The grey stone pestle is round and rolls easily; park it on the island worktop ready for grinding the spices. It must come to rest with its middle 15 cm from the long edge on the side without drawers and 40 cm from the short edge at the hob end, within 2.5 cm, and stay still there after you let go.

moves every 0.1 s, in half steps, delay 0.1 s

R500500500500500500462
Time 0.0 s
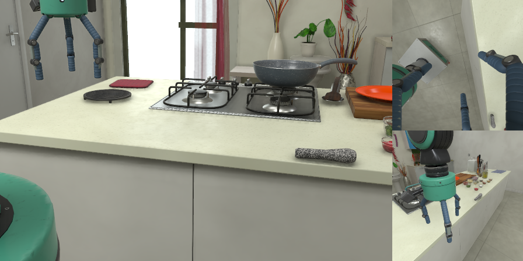C518 R429543482500600500478500597128e428389382

R508502498
R524504499500502500500
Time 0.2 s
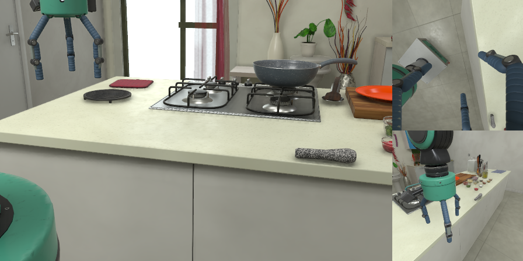C518 R429543482500600500478500597128e428389382

R550506497500504500500
R574510496500506500500
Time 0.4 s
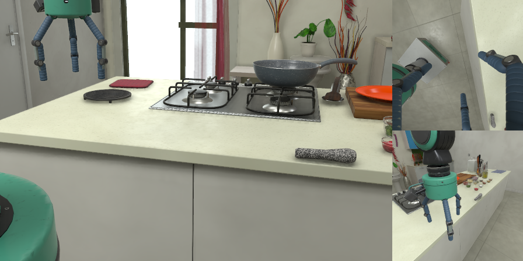C518 R432543482500600500479500598127e429389382

R594512495500506500500
R604514497499508498500
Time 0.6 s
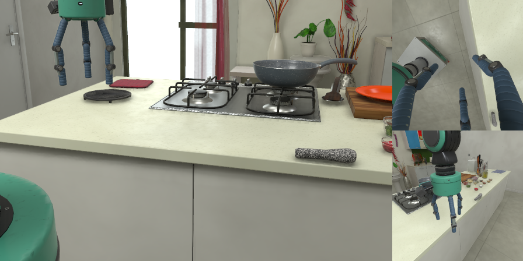C518 R441545482499600500481500598090e431390383

R610514496501510497500
R613516497501512497500
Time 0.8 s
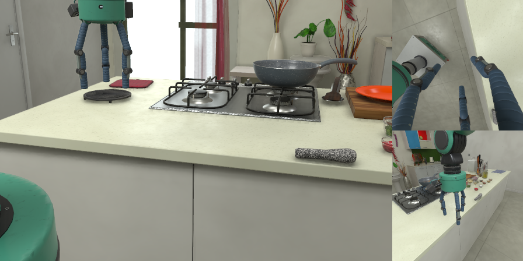C518 R452546481499600500484500599090e435390384

R614516496501514497500
R613516497499514498500
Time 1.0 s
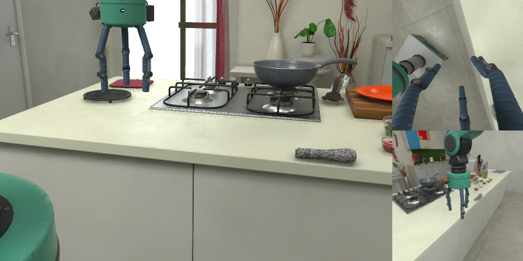C518 R464548481499600500489500599090e439391386

R612516495501514497500
R612516495500512496500
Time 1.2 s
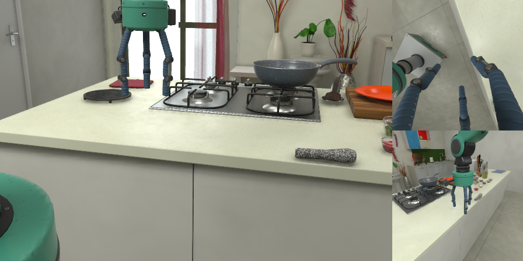C518 R476550480498600500494500600090e444393388

R613518497500512496500
R613518497499512498500
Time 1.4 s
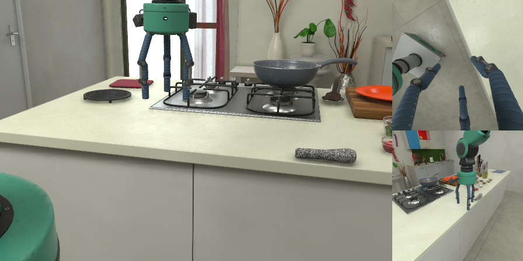C518 R488552479499600500498500600090e449394390

R613518497499514498500
R612518495501514497500
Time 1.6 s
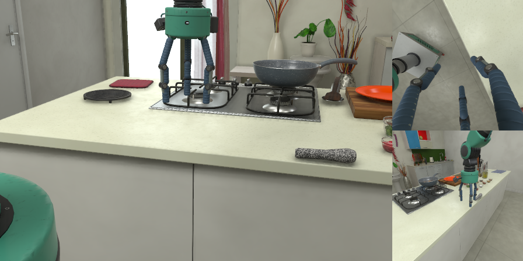C518 R500554479498600500503500600090e454396392

R612518495500512496500
R613518497500512496500
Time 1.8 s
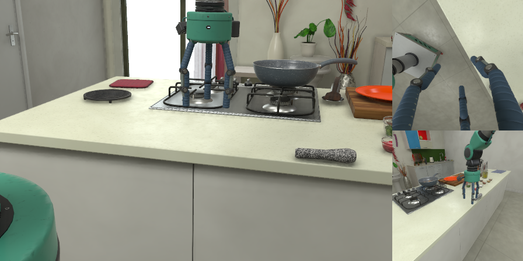C518 R511556478498600500508500600090e460399394

R613520497501514497500
R613522497501514497500
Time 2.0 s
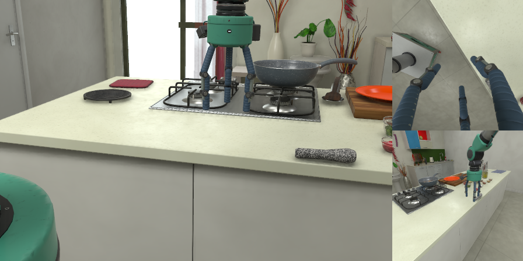C518 R523558478499600500513500599090e466401397

R612522495501512497500
R611524498499512498500
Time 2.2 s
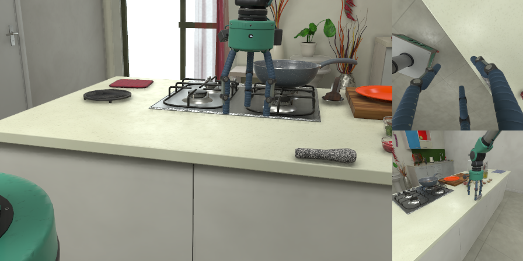C518 R535560477499600500518500598090e473405398

R611524498499512498500
R611526498500512496500
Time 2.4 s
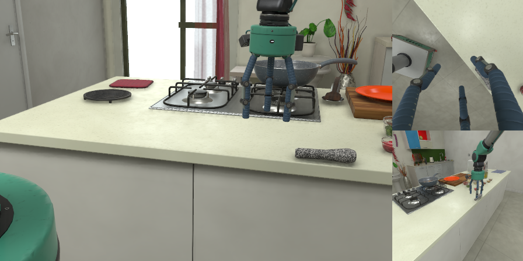C518 R547563476498600500522501598090e480409401

R610528496500512496500
R607532495501512497500
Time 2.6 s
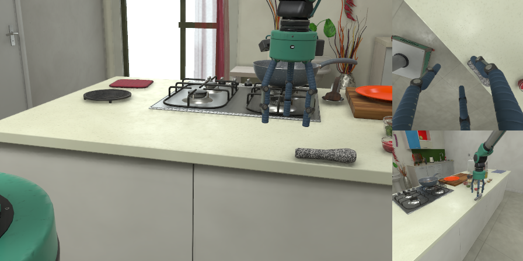C518 R558566476499600500526501596090e487413402

R595534497501510497500
R578534499501508497500
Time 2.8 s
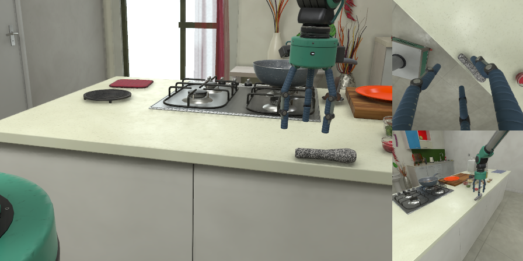C518 R569569475499600500530501595090e494418404

R554528500501506497500
R531524500501504497500
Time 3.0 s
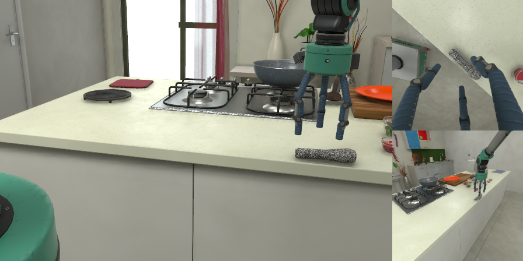C518 R577573475499600500533500594090e500423405

R512516501
R503506501
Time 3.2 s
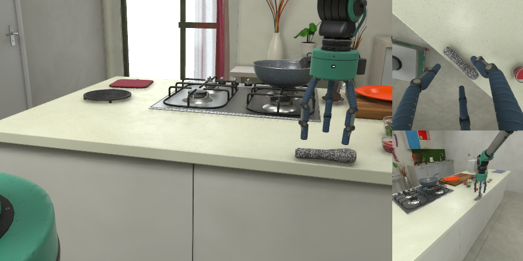C518 R579575475499600500534500594090e502426406

hold
hold
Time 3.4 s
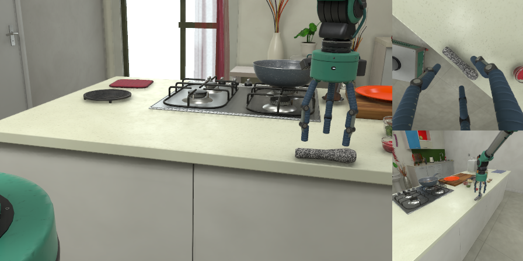C518 R580576475500600500534500594090e503426406

R501500502
R510502502
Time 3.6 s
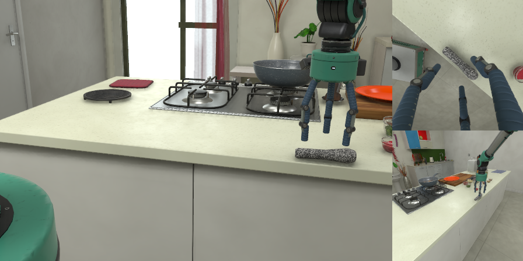C518 R580576475500600500534500594090e503426406

R518508500
R517528498
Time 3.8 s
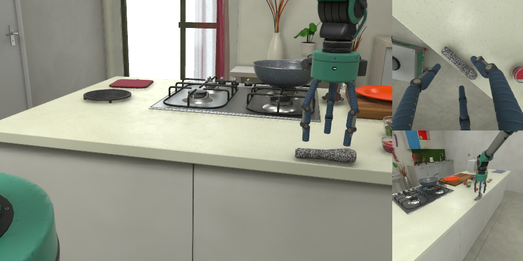C518 R581576475500600500534500594090e503427406

R512550501
R504552500
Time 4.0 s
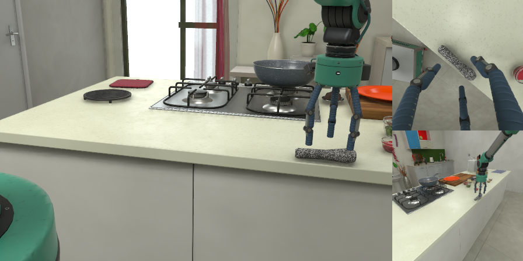C518 R583580475500600500534500594090e505429407

R502544499
R502528499
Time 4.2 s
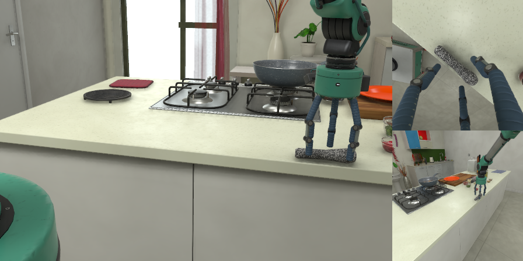C518 R583586475500600500534500594090e507432409

R500520500
R500510500
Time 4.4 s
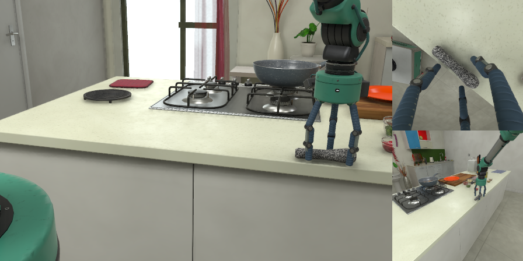C518 R583589475500600500534500594090e508434409

hold
R500498500500500500460
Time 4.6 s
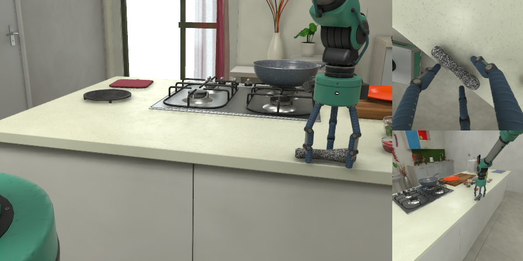C518 R583589475500600500534500594090e508435410

R500500500500500500460
R500498500500500500460
R500498500
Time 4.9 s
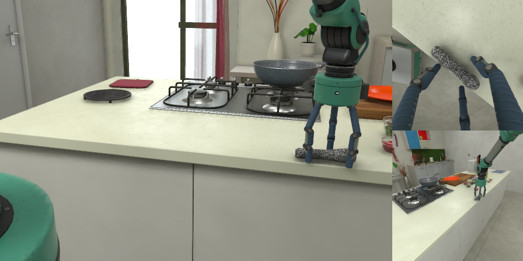C518 R583589475500600500534500594090e508435410

hold
R500500500500500500460
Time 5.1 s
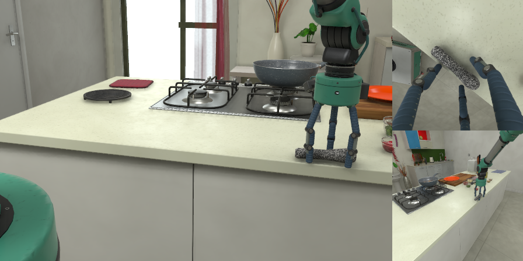C518 R583589475500600500534500594076e508435410

R500500500500500500460
R500500500500500500490
